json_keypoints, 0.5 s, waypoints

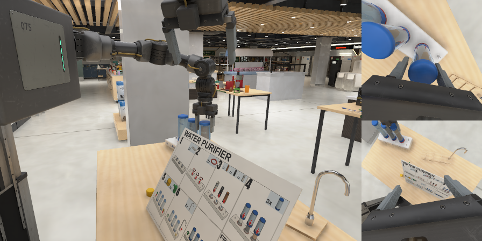R 532 -119 487, 21 46 -86, 91 -42 0, 110. L 595 418 166, 0 0 -100, 84 -54 0, 66. Base. Camera 487 -605 480, -1 97 -26, 100 0 0
{"right": {"points": [505.9, -174.2, 590.7, 472.6, -91.9, 487.0, 590.6, -146.5, 487.2]}, "left": {"points": [594.7, 417.8, 285.7, 631.2, 394.4, 165.8, 559.1, 440.7, 165.5]}, "base": [0.0, 0.0, 0.000]}

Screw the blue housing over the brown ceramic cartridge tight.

{"right": {"points": [505.7, -174.0, 590.7, 472.6, -91.8, 486.9, 590.6, -146.4, 487.4]}, "left": {"points": [595.6, 416.9, 287.0, 630.4, 442.2, 167.1, 561.3, 391.7, 166.9]}, "base": [-0.1, 0.0, 0.000]}
